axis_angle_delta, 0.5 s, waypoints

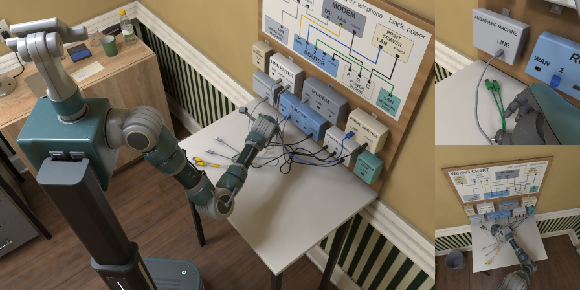R 444 -477 57, 25 32 -92, 80 -60 1, 11, tips 15 28 124, 15 66 126, 6 43 74, -10 40 66, -21 39 59. Base. Camera -626 -485 1248, 64 11 -76, 8 -99 -8

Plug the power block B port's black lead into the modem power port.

position: -1.0 0.1 -0.8; thumb: 0.0 0.0 0.0; index: 0.0 -0.1 0.0; middle: 0.0 0.0 0.0; ring: 0.0 0.0 -0.1; little: 0.0 0.0 0.0
base: 0.0 0.0 0.0
